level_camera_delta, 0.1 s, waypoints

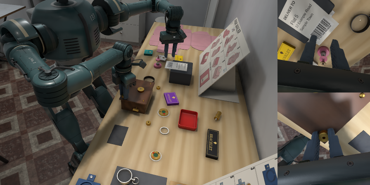R -54 564 673, 0 100 0, 60 0 -80, 18. L 168 511 934, 0 100 0, -98 0 -21, 29. Base. Camera 646, 1 63 77, 100 -2 0

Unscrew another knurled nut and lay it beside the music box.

R500500500500486500491 L499500499 B500500500
